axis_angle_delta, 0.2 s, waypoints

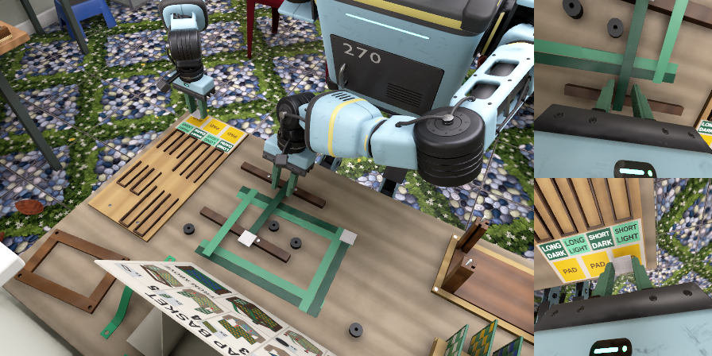R 292 -430 44, 0 1 -100, 1 -100 -1, 31. L 391 -88 36, 25 0 -97, 1 -100 0, 30. Base. Camera 881 183 758, -53 -34 -78, -54 84 0

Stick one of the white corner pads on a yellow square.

right position: -0.2 -0.9 -1.1; rotation: -0.98 0.21 -0.05 0.3; gripper: 2.9
left position: 0.1 0.0 0.0; rotation: 0.29 0.96 -0.05 0.2
base: 0.0 0.0 0.0
